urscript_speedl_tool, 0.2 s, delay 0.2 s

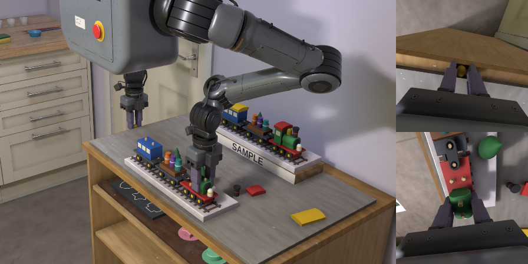R 41 782 1306, 0 100 0, 78 0 62, 37. L -210 856 1847, 0 100 0, 78 0 63, 24. Base. Camera 871, 2 43 90, 100 -4 0

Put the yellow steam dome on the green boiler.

speedl(in_tool([0.000, 0.000, 0.000, 0.00, 0.00, 0.00]), a=5) # right
rq_move(114) # right
speedl(in_tool([0.000, 0.000, 0.000, 0.00, 0.00, 0.00]), a=5) # left
rq_move(222) # left
set_base([0.000, 0.000, 0.00])
